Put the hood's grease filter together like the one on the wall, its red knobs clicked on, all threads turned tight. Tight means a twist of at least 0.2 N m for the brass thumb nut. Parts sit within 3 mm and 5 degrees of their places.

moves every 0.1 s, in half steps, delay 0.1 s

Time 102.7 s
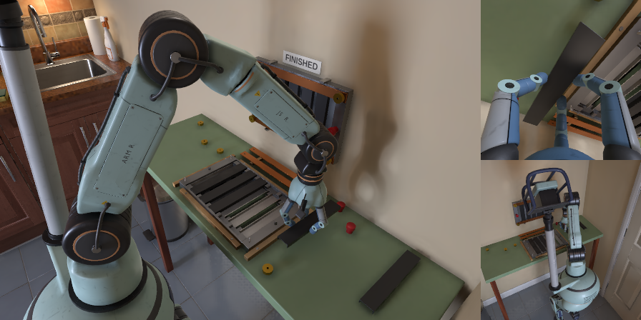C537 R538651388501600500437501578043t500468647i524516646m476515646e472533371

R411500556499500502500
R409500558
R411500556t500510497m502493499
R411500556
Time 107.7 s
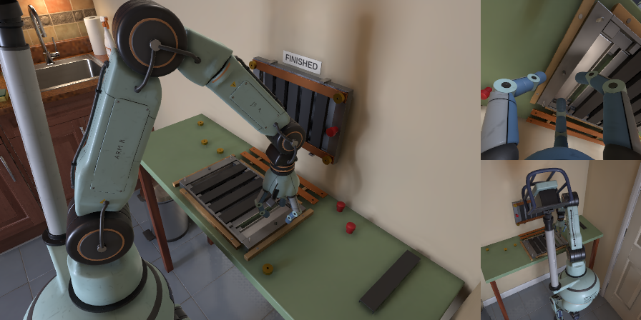C537 R528651394501600500437501578053t500465646i530518646m470518646e466531372

R588502436
R588502436
R585500436
R585500436i501500500
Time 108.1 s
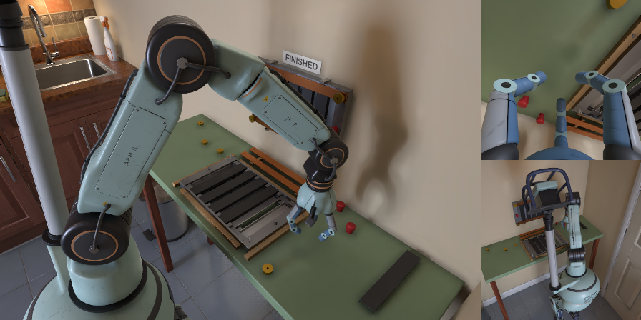C537 R547651380501600500438500578053t500465646i530518646m470518646e478536369

R586502434500500500500
R589502434
R587500437
R579500442498502499500
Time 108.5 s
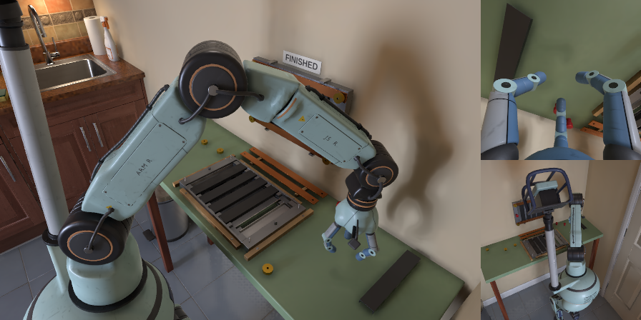C537 R566651365500600501438499578054t500465646i530518646m470518646e491545364

R571502446
R555502460
R538500472
R519500486500500500500
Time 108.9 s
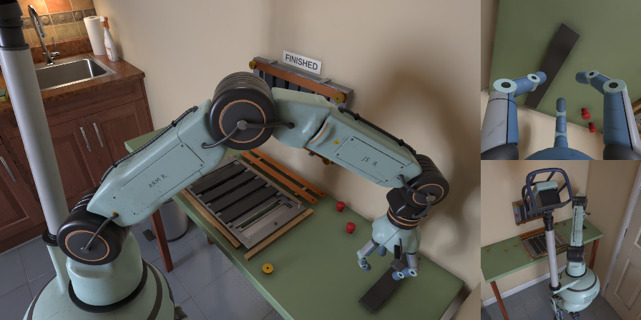C537 R581652353500600500439500579054t500465646i530518646m470518646e501556358

R506500494
hold
hold
hold
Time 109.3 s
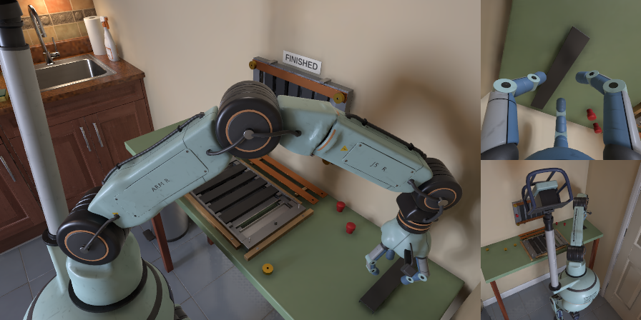C537 R584651351500600500439500579054t500465646i530518646m470518646e503558357

R501514503t500496500i503502500m496502500
R502528504
R502536501
R502536501501500498500
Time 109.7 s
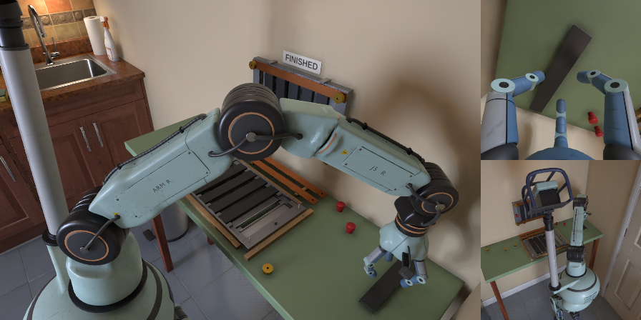C537 R584655352500600500439500579060t500462646i533519646m467519646e504559357

R500532500
R500530500
R499526502
R499518502
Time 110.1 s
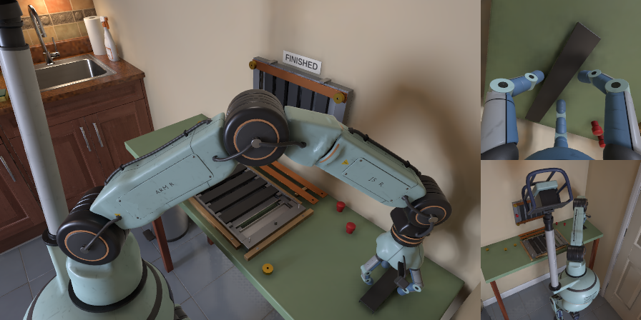C537 R584663352500600501439500579062t500461646i533519646m466520646e506562357

R500508500
hold
R500500500
hold
Rt500504500i497498500m504497500
hold
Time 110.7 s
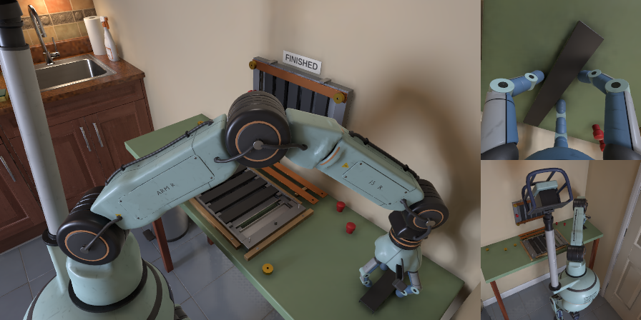C537 R584664352500600501439500579062t500461646i533519646m466520646e506563357

Rt500504500i497498500
Rt500504500i497498500m504498500
Rt500504500i497498500m504498500
Rt500504500i497498500m504498500
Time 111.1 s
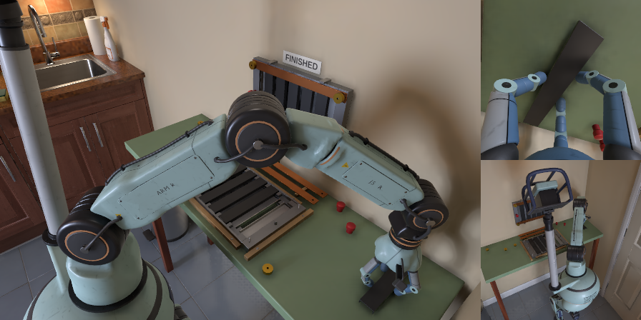C537 R584664352500600501439500579051t500467646i529517646m471517647e506563357

Rt500499500i497498500m504497500
Ri501501500m504497500
Rm505497500
Rm505497500
Rt500502500i498498500m502498499
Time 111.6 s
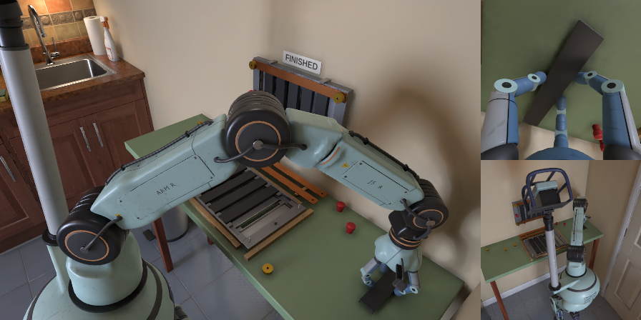C537 R584664352500600501439500579049t500465647i529517646m475515647e506563357

Rt500506498i493495498m505496497
R500498500t500508498i491494498m506495497
R500480500i493496498
R497456501t500508498m505495498
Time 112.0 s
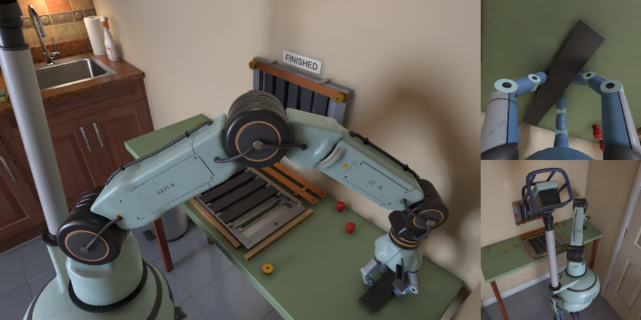C537 R584664352500600501439500579043t500466646i524515645m478514646e506562357

R483438511i498497499m504494498
R463436524i499496499
R438456540
R420484553
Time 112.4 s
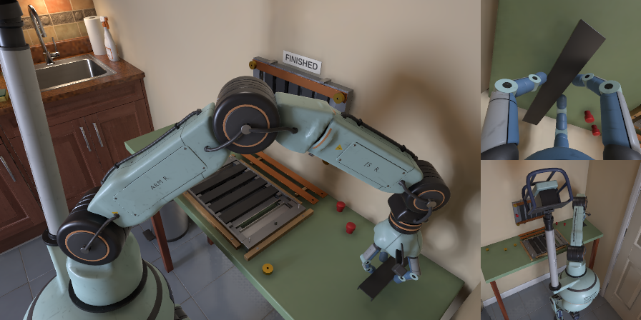C537 R579651355501600501439500579042t500466646i523515645m478514646e497551360

R412496557
R411500556499498502500t500507498i499496499m503493498
R409500558
R409498558
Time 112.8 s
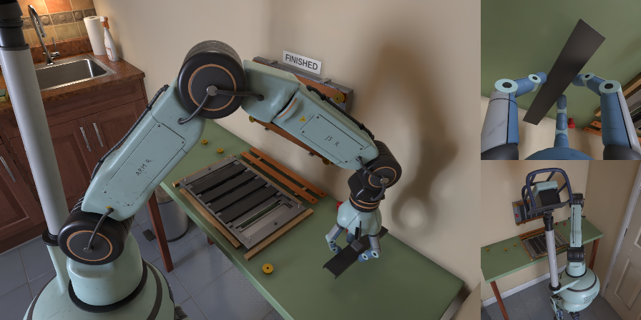C537 R560651368501600500438500579042t500466646i524514645m478514646e484540366

R409498558
R412500557
R412500557i500495499m502493498
R409500558
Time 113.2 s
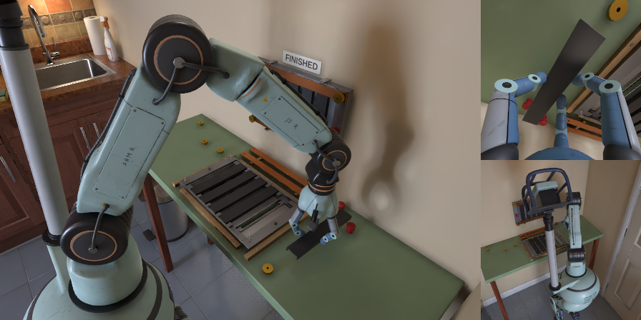C537 R543651379501600500438501578042t500466646i523514645m478514646e474534369

R409498558
R412498557
R412500557
R413502556
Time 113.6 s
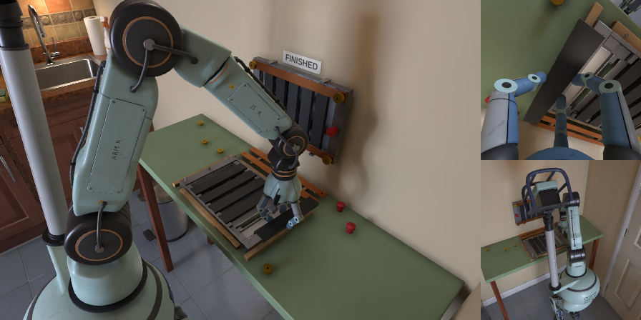C537 R521650393501600500438501578042t500466646i524514645m478513646e460528371

R429514547
R449528534502498501500i501496500m502494499
R472534517
R492528504
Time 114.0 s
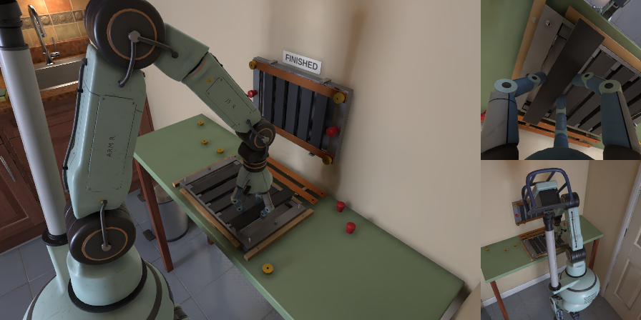C537 R507655402501600500437501578042t500466646i524514645m478513646e457527373

R500516500
hold
R500500500
hold
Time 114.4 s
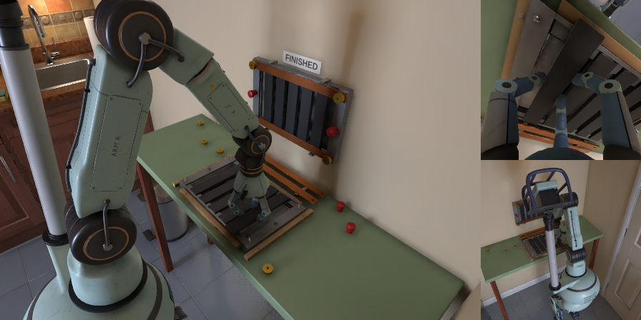C537 R506658403500600500437500578042t500466646i524513645m478513646e459528374

hold
R503500502
R506500506497500498500
R506500509495500497500
R508500510496500495500
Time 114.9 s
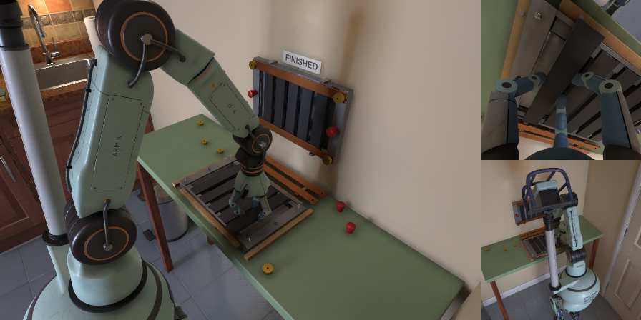C537 R507658403501600499437502578042t500466646i524513645m478513646e459528375

R508500510496500495500
R506502509495500497500
R504506505
R502510504
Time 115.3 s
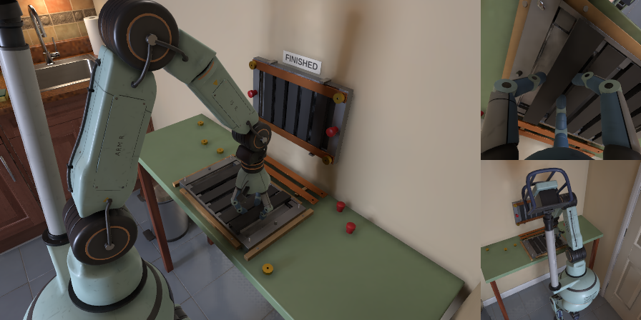C537 R509659405504600495437506578042t500466646i524513645m478513646e460529377

R502510501
R500510500501500498500
R498510499502500497500
R498510499
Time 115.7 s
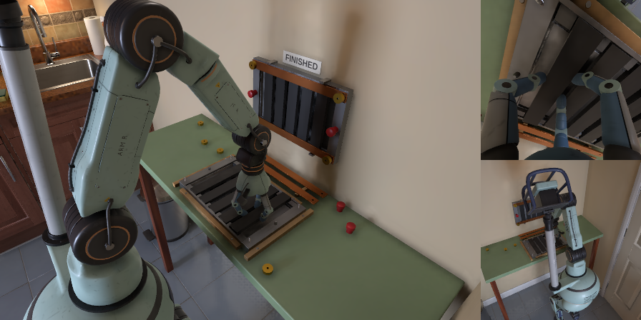C537 R509661405505600496437506578042t500466646i525513645m479513646e461530377

hold
hold
R500500500i495498498m506496497
Rt500507499i496499499m504497498
Rt500503499i500501500m498500499
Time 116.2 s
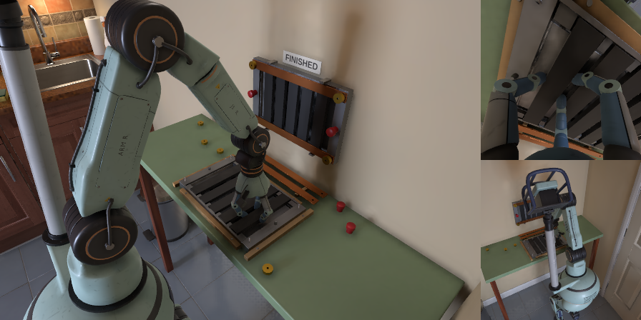C537 R509662405505600496437506578042t500466646i524513645m479513646e462530378

Rt500501500i505503501m492503501
Rt500499500i507503501m490503501
Ri508504501m490504501
Ri508504502m491504501
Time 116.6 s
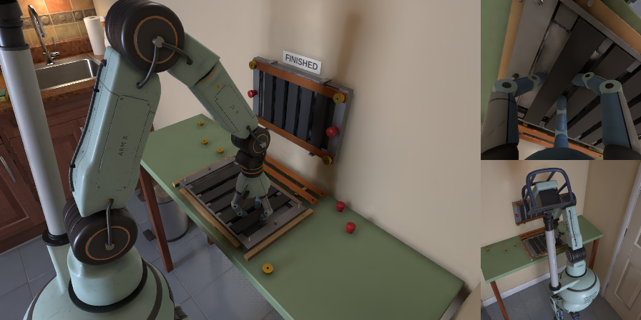C537 R509661405505600496437506578046t500465647i525515645m475515646e462530378

Ri507505502m493504501
hold
R497492501m496504501
R497474501i505505501m497504501
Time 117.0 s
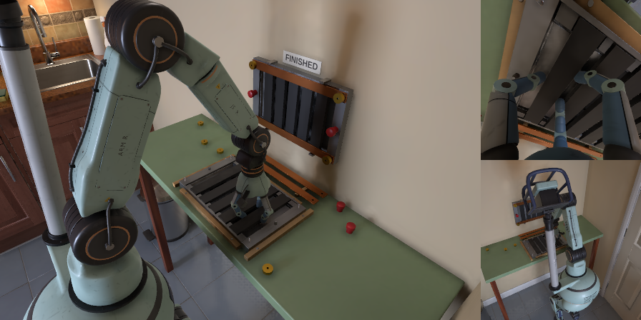C537 R509661405505600496437506578054t500464647i530516646m468516646e461530377

R499466502i504505501
R499470502i501502500m501501500
R500480500i498499500m503499500
Ri496497499m504498500
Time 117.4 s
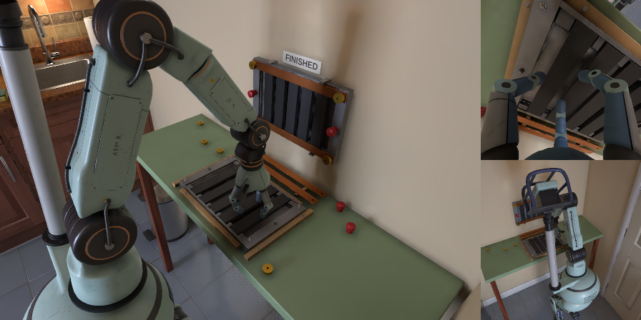C537 R509655405505600496437506578060t500465647i534520647m466520647e457528375

hold
R502500501
Rt500497500i503501500m502499500
Rt500495500i504502500m502499501
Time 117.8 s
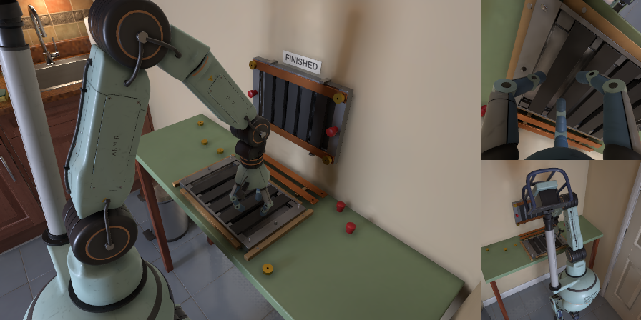C537 R509654405505600496437506578055t500465647i531518647m470518647e457528375

Rt500495500m502499501
Rt500495500i504502500m502499501
Rt500495500i504502500m503498500
Ri504502500m503498500
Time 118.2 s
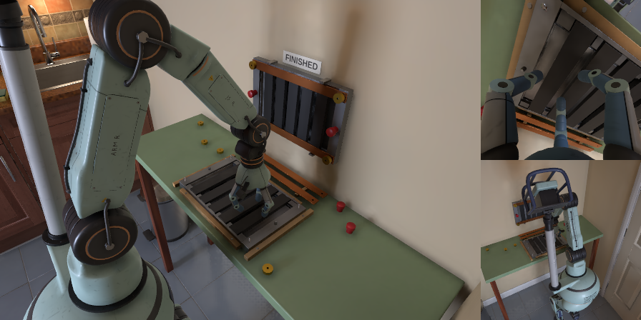C537 R509654405505600496437506578060t500459647i535520647m472517648e457528375

Rt500497500i503502500m503498500
Rm503498500
Rm503498499
Rm504498499
Rm504498499
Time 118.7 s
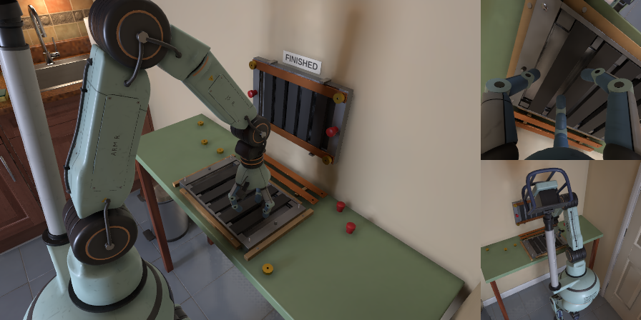C537 R509654405505600496437506578062t500455647i538522647m477514647e457528375

Rm503498500
Rm503498500
Rm503498500
R505500511502504501500
R514500530502510501500
